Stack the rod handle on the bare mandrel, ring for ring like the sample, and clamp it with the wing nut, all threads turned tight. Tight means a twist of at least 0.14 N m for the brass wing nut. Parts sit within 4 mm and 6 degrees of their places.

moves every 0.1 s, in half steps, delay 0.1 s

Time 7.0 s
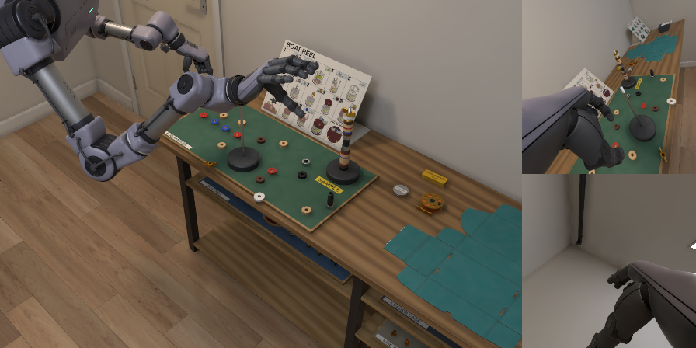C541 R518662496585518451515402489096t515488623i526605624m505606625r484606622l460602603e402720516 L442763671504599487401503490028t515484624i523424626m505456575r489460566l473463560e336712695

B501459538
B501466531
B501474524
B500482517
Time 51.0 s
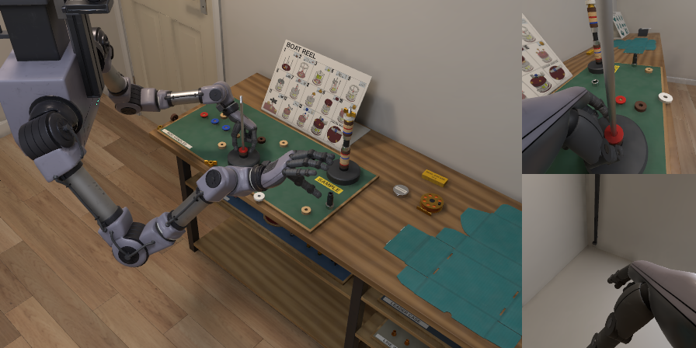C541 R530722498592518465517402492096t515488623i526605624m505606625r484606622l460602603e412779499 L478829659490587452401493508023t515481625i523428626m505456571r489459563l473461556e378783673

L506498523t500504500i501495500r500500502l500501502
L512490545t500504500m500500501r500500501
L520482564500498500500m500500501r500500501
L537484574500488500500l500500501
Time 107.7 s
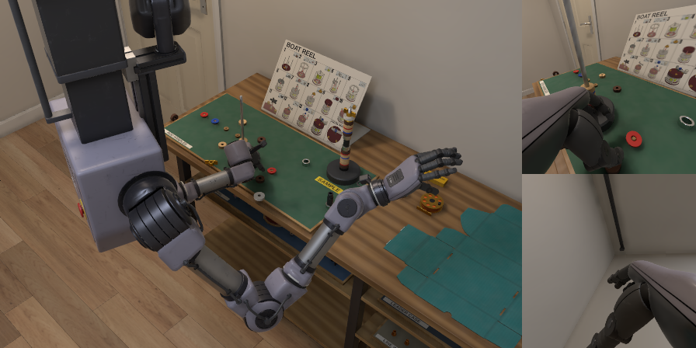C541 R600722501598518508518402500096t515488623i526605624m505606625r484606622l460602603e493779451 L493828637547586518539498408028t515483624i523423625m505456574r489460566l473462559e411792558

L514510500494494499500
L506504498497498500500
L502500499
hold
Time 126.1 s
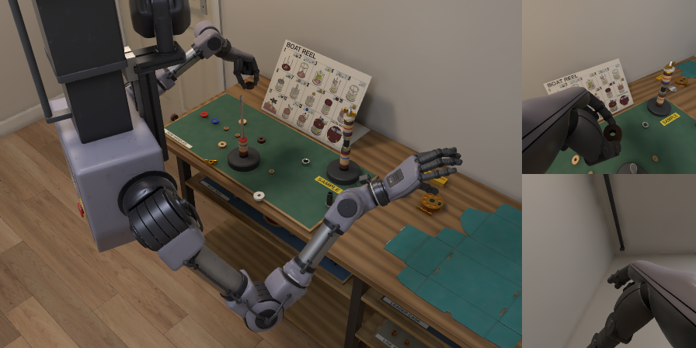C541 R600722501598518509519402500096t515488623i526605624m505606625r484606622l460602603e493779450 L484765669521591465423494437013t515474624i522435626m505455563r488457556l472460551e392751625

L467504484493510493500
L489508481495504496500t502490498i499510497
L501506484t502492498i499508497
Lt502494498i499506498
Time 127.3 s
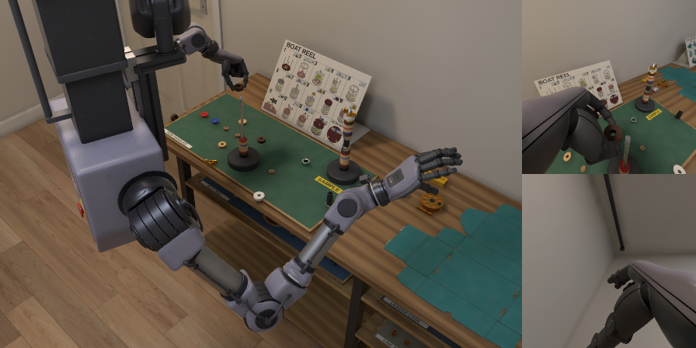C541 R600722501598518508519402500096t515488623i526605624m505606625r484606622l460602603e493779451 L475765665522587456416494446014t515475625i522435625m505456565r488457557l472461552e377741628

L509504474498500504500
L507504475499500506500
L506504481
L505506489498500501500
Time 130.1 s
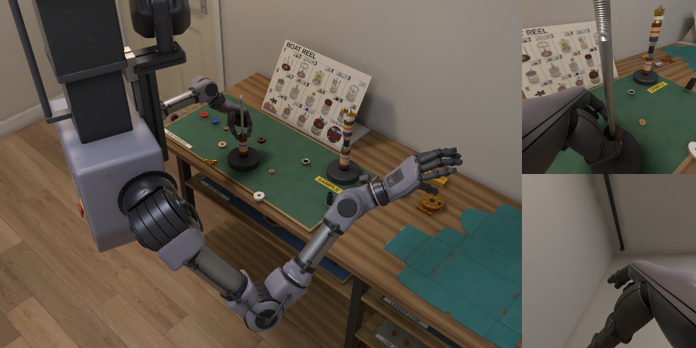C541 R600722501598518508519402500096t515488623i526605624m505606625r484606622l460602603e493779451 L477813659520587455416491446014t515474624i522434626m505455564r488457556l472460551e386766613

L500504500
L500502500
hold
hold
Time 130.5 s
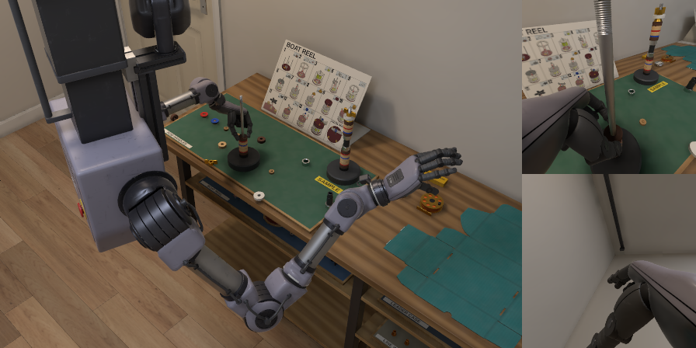C541 R600722501598518508519402500096t515488623i526605624m505606625r484606622l460602603e493779451 L477813659520587455416491446014t516475625i522435626m505456564r488457557l472461552e387767613

Lt501495499i500504499
Lt500499500i500501500
Lt500501500i500499500
hold
Lt500501500i500499500
Lt500501500i500499500
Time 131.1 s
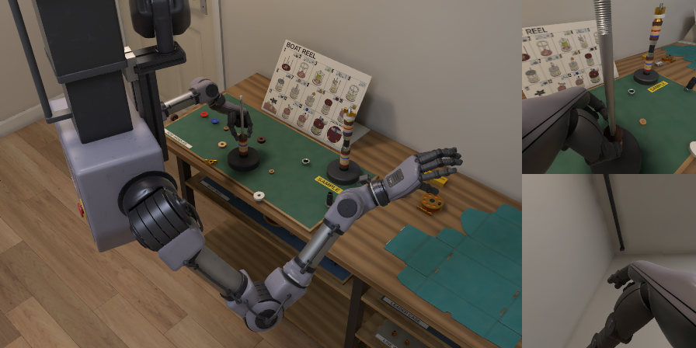C541 R600722501598518508519402500096t515488623i526605624m505606625r484606622l460602603e493779451 L477813659520587455416491446016t515476625i522433626m505456564r488457557l472461552e387767613

Lt500504500i500496500
Lt500504500i501495500m500501504r500501504l500501503
Lt500502500m500500506r500502506l500501504
Lm500500506r500502506l500501505
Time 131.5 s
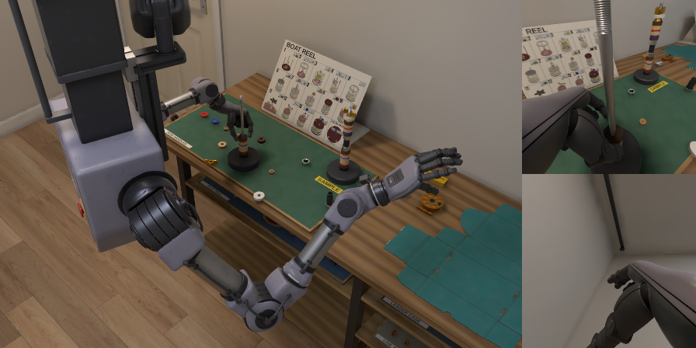C541 R600722501598518508519402500096t515488623i526605624m505606625r484606622l460602603e493779451 L477814659520587455416491446022t515480625i523429626m505457567r488458559l473461554e387767613

Lm500500505r500501504l500501504
Lm500500504r500501503
L498500504t500501500i500499500
L493500515t500502500i500498500l500500501
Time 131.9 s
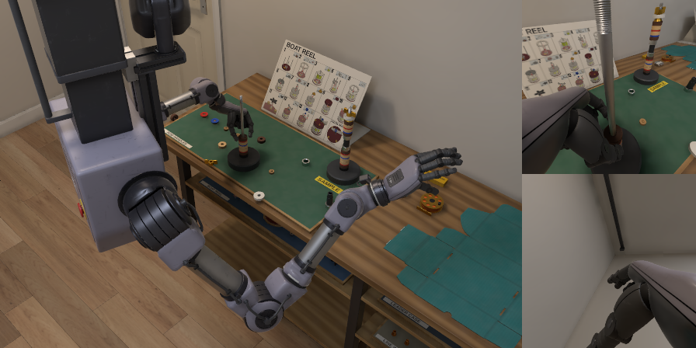C541 R600722501598518508519402500096t515488623i526605624m505606625r484606622l460602603e493779451 L477814659520587455416491446022t515480625i523428626m505456573r489460565l473463559e387767613

L486496529
L479486546501500502500
L480478558502500503500
L493474553504500509500
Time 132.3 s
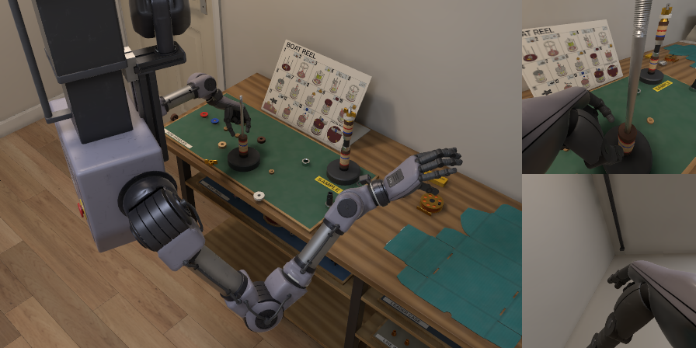C541 R600722501598518508519402500096t515488623i526605624m505606625r484606622l460602603e493779451 L473812667519588455416490446025t515481625i523426626m505456574r489460566l473462560e388764615

L512470538505500518500t500499500i500501500
L537466518507502527500
L556462500507502531500
L574460480510504532500
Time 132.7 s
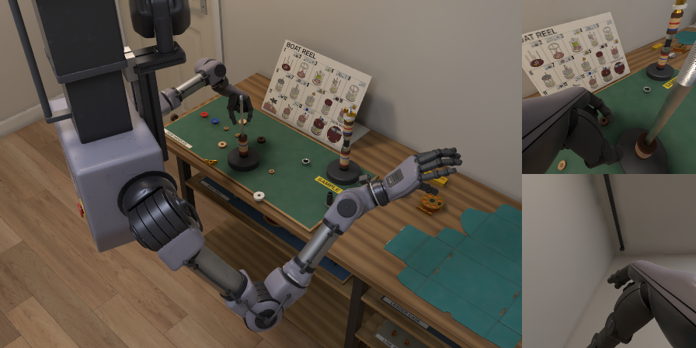C541 R600722501598518508519402500096t515488623i526605624m505606625r484606622l460602603e493779451 L477805674505591459418480446024t515481625i523427626m505456574r489460566l473462560e400761618

L583462459509506530500
L589466438504508524500
L587476425503508515500
L578494419499510506500
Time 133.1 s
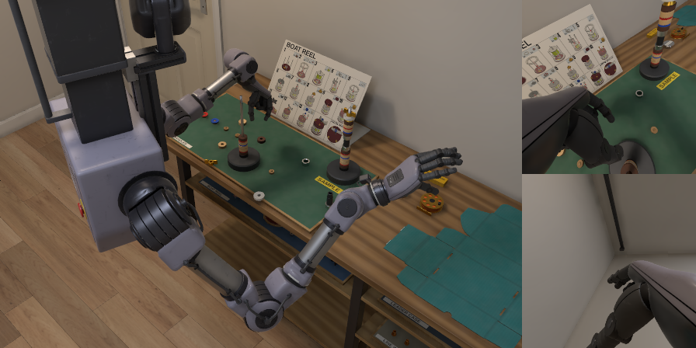C541 R600722501598518508518402500096t515488623i526605624m505606625r484606622l460602603e493779451 L494798664487592463421468448024t515480625i523427626m505456574r489460566l473462560e425761612

L573510412495510496500
L571520414493508490500
L568530416492506489500
L568534419492506486500
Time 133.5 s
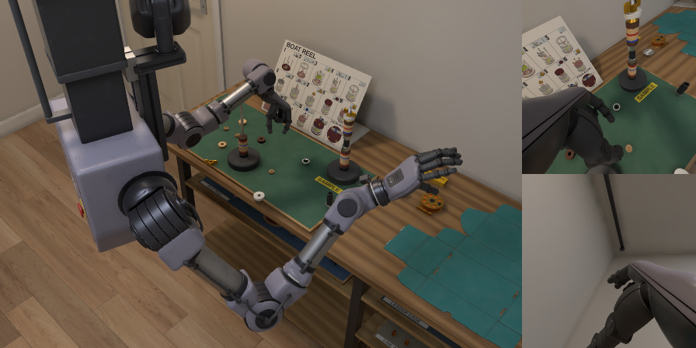C541 R600722501598518508519402500096t515488623i526605624m505606625r484606622l460602603e493779451 L509800646487591461417469454024t515480625i523427626m505456574r489460566l473462560e436764602

L567538421493504483500
L569544420495502482500
L568544423495502482500
L568544423495500479500
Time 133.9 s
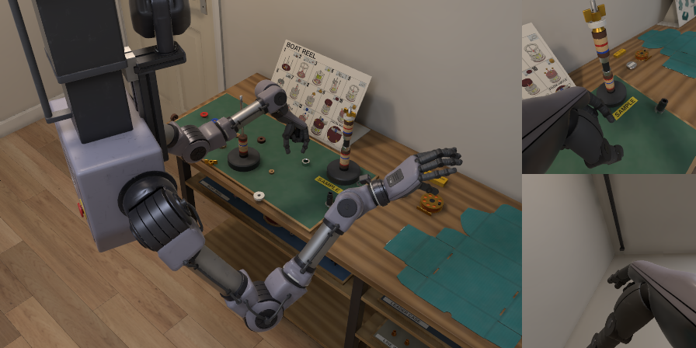C541 R600722501598518508519402500096t515488623i526605624m505606625r484606622l460602603e493779451 L524809629497590457412477458024t515480625i523427626m505456574r489460566l473462560e441769591

L567544424495498479500
L561544426496498481500
L554538433499498484500
L544534445498498487500
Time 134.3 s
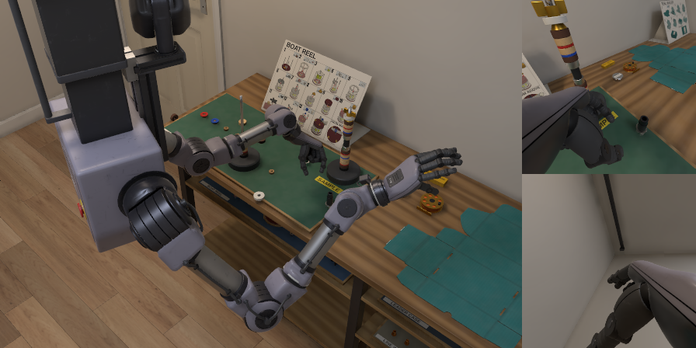C541 R600722501598518508519402500096t515488623i526605624m505606625r484606622l460602603e493779451 L537817615508589454410487458024t515480625i523427626m505456574r489460566l473462560e445772580

L534526457499498488500
L522516472499498491500
L513508484
hold
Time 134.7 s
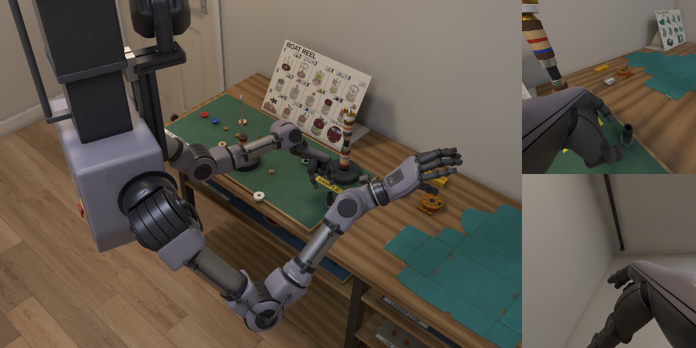C541 R600722501598518508519402500096t515488623i526605624m505606625r484606622l460602603e493779451 L545823604516587453410494457024t515480625i523427626m505456574r489460566l473462560e447773573

L502500499
hold
hold
L505502494
L514508485
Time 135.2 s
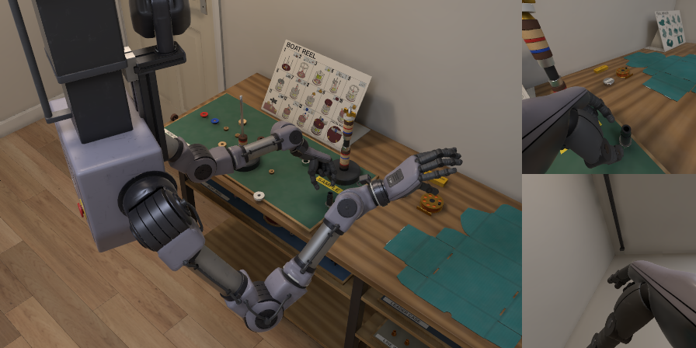C541 R600722501598518508519402500096t515488623i526605624m505606625r484606622l460602603e493779451 L546823604516587453410494457024t515480625i523427626m505456574r489460566l473462560e448773573

L520520476
L522530475
L515534482
L507532493502500499500t500498500i500503500
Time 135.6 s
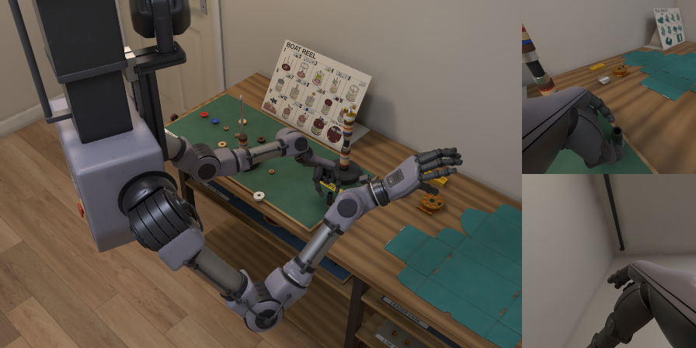C541 R600722501598518508519402500096t515488623i526605624m505606625r484606622l460602603e493779451 L550827599516587453410494457024t515480625i523427626m505456574r489460566l473462560e451771571

L502524499t500496499i500506499
L500516500t500491499i499510498m500500498r500499498l500500498
Lt500499500i500499500m500500501r500500501l500500499
Lm500500501r500500501l500500501
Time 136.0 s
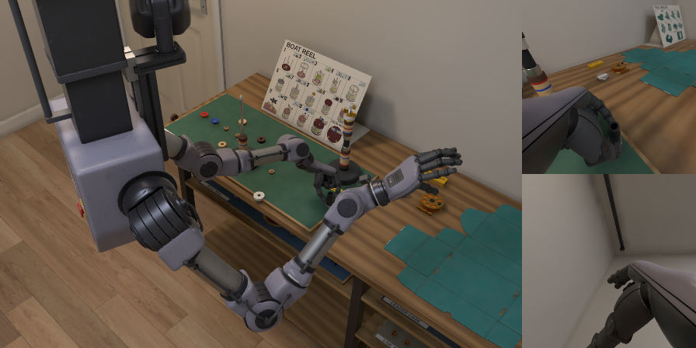C541 R600722501598518508519402500096t515488623i526605624m505606625r484606622l460602603e493779451 L550832599517587454410495457014t515474624i522435625m505456573r489460565l473462559e453769571

Lt500501501i500500501l500500501
Lt500496500i500505500
Lt500494500i500506500
Lt500494500i500506500
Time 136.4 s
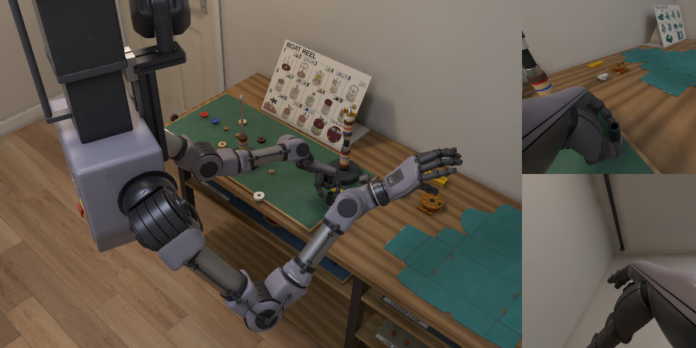C541 R600722501598518508519402500096t515488623i526605624m505606625r484606622l460602603e493779451 L550832599517587454410495457014t515474625i522434626m505456574r489460566l473462559e453769571

Lt500495500i500506500
Lt500496500i500506500
Lt500498499i500503499
Lt500492498i499508497m500500498r500500499l500500499
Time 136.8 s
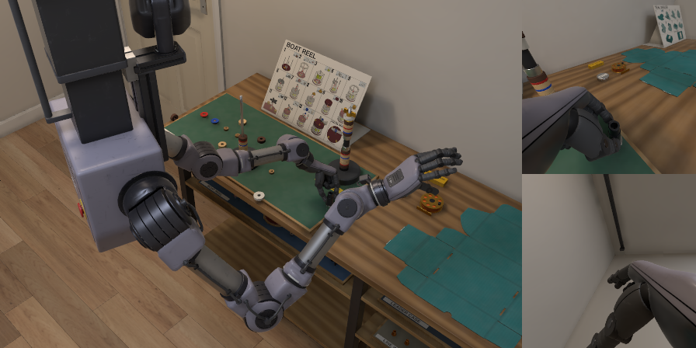C541 R600722501598518508519402500096t515488623i526605624m505606625r484606622l460602603e493779451 L550832599517587454410495457007t515470625i522439626m505456574r489460566l473462559e453769571

Lt501487496i499513495m500500497r500500497l500500497
Lt502485496i499514495m500500497
Lt503485496i499514495m500500497r500500497l500500497
Lm500500497r500500497
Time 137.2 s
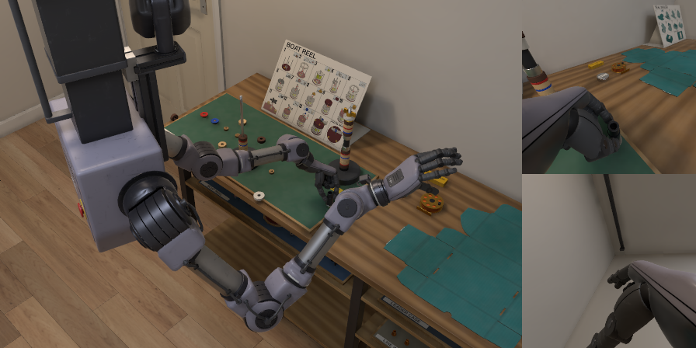C541 R600722501598518508519402500096t515488623i526605624m505606625r484606622l460602603e493779451 L550832599517587454410495457005t514469624i522440626m505456571r489460563l473462557e453769571

Lm500500497r500500497l500500498
Lm500500497r500500497l500500498
hold
Lm500500497r500499497l500499498
L498490501
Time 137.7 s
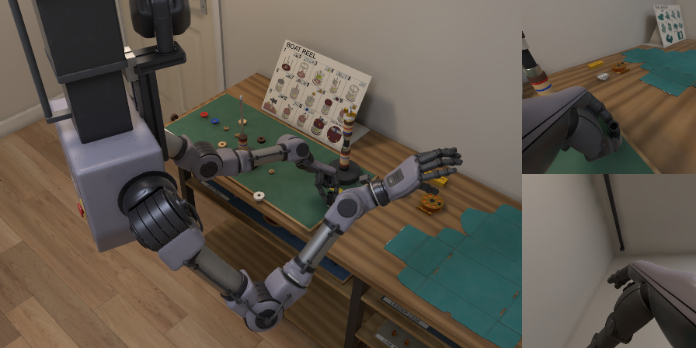C541 R600722501598518508519402500096t515488623i526605624m505606625r484606622l460602603e493779451 L550832599517587454410495457005t514469624i522440626m505456567r489460559l473462554e453769571

L498474504m500500497l500499498
L496454505m500499498r500499499
L492440513
L477430530497502500500m500499499r500499499l500499499
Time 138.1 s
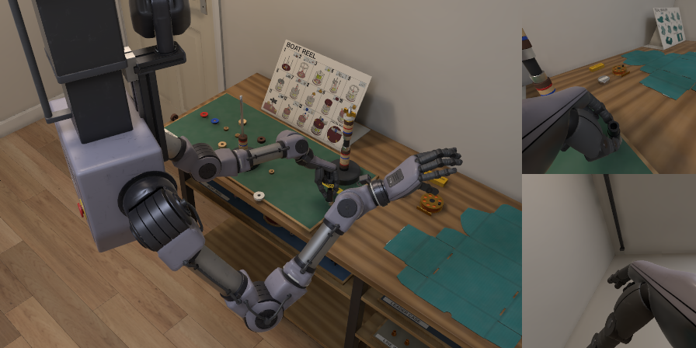C541 R600722501598518508519402500096t515488623i526605624m505606625r484606622l460602603e493779451 L550827600517587454410495457005t514469624i522440626m505456564r488459557l473461552e451771570

L462424551496502501500
L451424566496502501500
L447430571497504500500
L442432577496504498500
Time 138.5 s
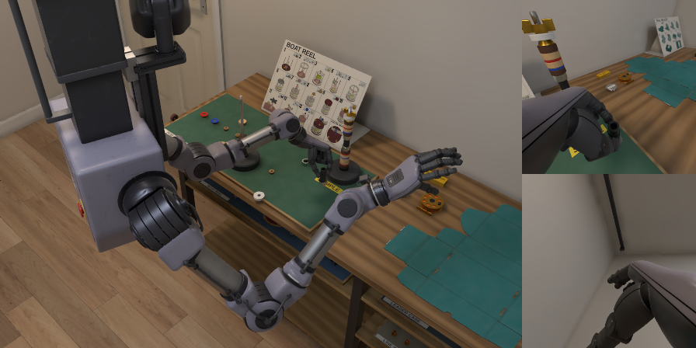C541 R600722501598518509519402500096t515488623i526605624m505606625r484606622l460602603e493779451 L544813607517587453410494458006t514469624i522440626m505455563r488458556l472460551e446773576

L441438576
L437440578
L438442575500502500500
L436442576
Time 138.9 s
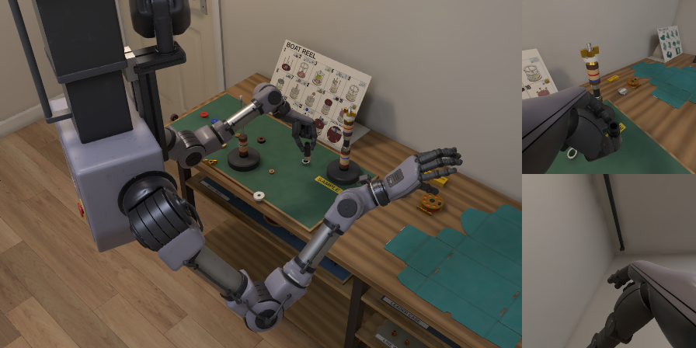C541 R600722501598518509519402500096t515488623i526605624m505606625r484606622l460602603e493779451 L530797625517586451409494459006t514469624i522440626m505455563r488458556l472460551e437772591

L438444575500502500500
L435444575502502499500
L434442573
L432444570502500499500
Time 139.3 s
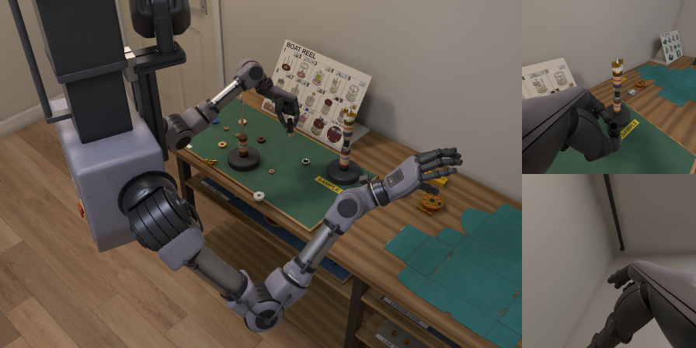C541 R600722501598518509519402500096t515488623i526605624m505606625r484606622l460602603e493779451 L516785642516586452408495461006t514469624i522440626m505455563r488458556l472460551e426767605

L430442571
L428444568503498500500
L425442564
L422446559502498499500t504485495r500499500l500499500
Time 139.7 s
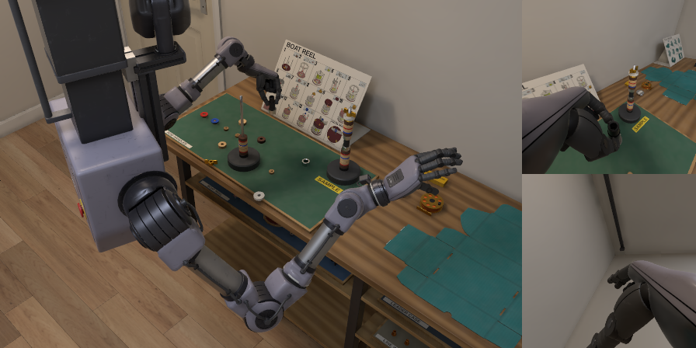C541 R600722501598518509519402500096t515488623i526605624m505606625r484606622l460602603e493779451 L503774655517586453408496460006t514469624i522440626m505455563r488458556l472460551e414758618

L420444556502498499500
L420450543501496502500
L427456529
L442472508500498503500
